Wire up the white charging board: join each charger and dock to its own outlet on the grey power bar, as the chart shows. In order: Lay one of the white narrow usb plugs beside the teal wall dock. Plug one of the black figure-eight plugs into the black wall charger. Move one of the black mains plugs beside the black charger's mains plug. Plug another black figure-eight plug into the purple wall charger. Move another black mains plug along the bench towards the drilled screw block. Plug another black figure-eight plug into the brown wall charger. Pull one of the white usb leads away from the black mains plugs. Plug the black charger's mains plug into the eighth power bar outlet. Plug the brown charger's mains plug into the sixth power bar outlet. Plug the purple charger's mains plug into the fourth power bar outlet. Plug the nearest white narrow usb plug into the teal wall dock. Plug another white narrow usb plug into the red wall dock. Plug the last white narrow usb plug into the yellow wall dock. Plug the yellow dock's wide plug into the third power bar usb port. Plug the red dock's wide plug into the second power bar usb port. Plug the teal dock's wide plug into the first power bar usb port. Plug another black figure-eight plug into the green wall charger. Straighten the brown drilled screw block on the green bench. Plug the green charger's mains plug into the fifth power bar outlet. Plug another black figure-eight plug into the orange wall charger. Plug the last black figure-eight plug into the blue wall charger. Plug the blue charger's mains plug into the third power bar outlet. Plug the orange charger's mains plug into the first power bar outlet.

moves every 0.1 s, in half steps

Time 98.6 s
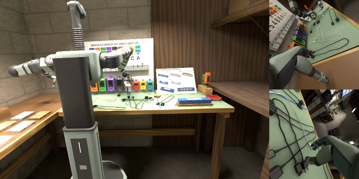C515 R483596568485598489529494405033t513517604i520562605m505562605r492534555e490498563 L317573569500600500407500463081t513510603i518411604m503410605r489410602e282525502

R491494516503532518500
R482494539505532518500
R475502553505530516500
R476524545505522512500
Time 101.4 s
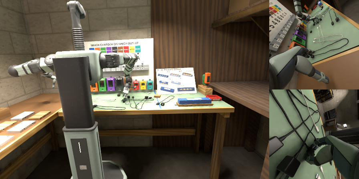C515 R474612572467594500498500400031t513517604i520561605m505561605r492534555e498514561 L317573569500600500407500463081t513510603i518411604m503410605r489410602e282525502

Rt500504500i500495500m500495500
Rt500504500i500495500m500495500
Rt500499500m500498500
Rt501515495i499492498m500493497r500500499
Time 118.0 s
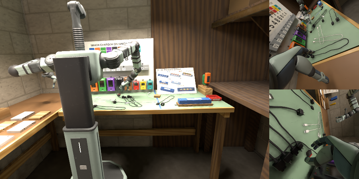C515 R473594591490593536403499476037t513515604i519564605m505565605r492533555e502488553 L317573569500600500407500463081t513510603i518411604m503410605r489410602e282525502

R517516483484480495500
R508544496490488497500
R504540500
hold
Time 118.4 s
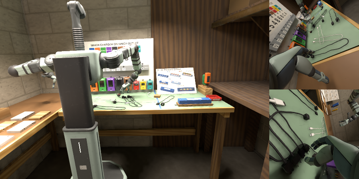C515 R475601590490595529405500469037t513515604i519564605m505565605r492533555e501494556 L317573569500600500407500463081t513510603i518411604m503410605r489410602e282525502

R502500498
hold
hold
hold
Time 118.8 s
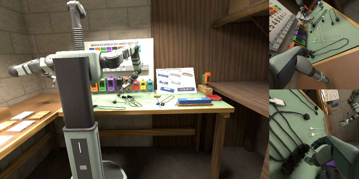C515 R475600589490595530405500469037t513515604i519564605m505565605r492533555e501494556 L317573569500600500407500463081t513510603i518411604m503410605r489410602e282525502

hold
R500498500
hold
R500498498
hold
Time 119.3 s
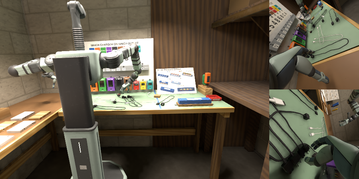C515 R475600590490595530405500469037t513515604i519564605m505565605r492533555e501494556 L317573569500600500407500463081t513510603i518411604m503410605r489410602e282525502

hold
R488510499498500498500i500499500m500499500
R474520499494500496500
R466526498492498496500
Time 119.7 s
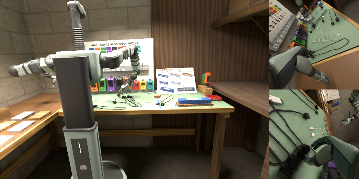C515 R471603590491596527405500469037t513514604i519564605m505564605r492533555e498495558 L317573569500600500407500463081t513510603i518411604m503410605r489410602e282525502

R468524500494498498500
R480524497t500501500
R494522496
R502520496
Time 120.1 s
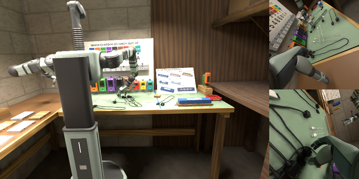C515 R468608590492597525405500468036t513515604i519563605m505564605r492533555e496499560 L317573569500600500407500463081t513510603i518411604m503410605r489410602e282525502

R502514498500500500500
R502508498
hold
hold
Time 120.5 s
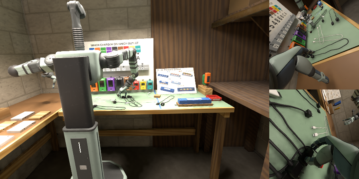C515 R468609590492597525405500468036t513515604i519563605m505564605r492533555e495501561 L317573569500600500407500463081t513510603i518411604m503410605r489410602e282525502

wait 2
Rt500503500i500497500m500497500
Rt500506500i500493500m500494500
Rt500510500i500490500m500491500
Rt500507500i500495500m500496500
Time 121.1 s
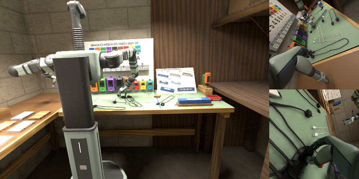C515 R468610590492597525405501468026t512519604i519557605m505558605r492533555e495501561 L317573569500600500407500463081t513510603i518411604m503410605r489410602e282525502

R500500498t500504500i500496500m500496500
Rt501501500i500498500m500499500
Rt501507499i500495499m500497499r500501499
Rt502512497i499493498m500495498r500500497
Rt502515496m500494498
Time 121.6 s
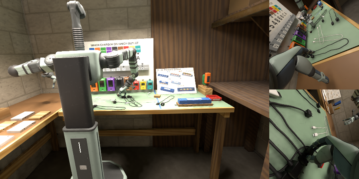C515 R468609590492597525405501468021t512522604i520555606m505556605r492534554e495501561 L317573569500600500407500463081t513510603i518411604m503410605r489410602e282525502

Rt502515496i499492498m500493498r500500498
Rr500500498
Ri499491498r500500498
R502498498r500500498
R502492498t501510497i499494498m499496498r500500498
R502484498r500500498
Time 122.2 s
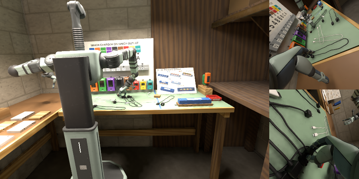C515 R468609590492597525405500468020t512522604i520555606m506555605r492534551e495500561 L317573569500600500407500463081t513510603i518411604m503410605r489410602e282525502

R500478498r500500498e504482494
R500480498m500496499r500501498e506486494
hold
hold
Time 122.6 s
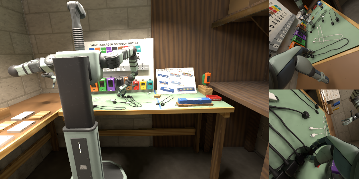C515 R468606590492597525405500468021t512522604i520555605m505555605r492535548e496497560 L317573569500600500407500463081t513510603i518411604m503410605r489410602e282525502

hold
R496496494500516500500r499501499
R488494491500534500500
R483492489500542500500
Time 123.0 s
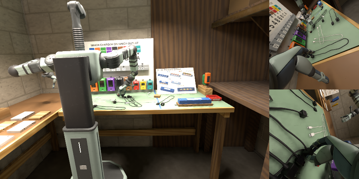C515 R467605589494597525403500475021t512522604i520555605m505555605r491535547e497496559 L317573569500600500407500463081t513510603i518411604m503410605r489410602e282525502

R483492489500540500500
R486492491500540500500
R486492491500540500500
R486494491500540500500
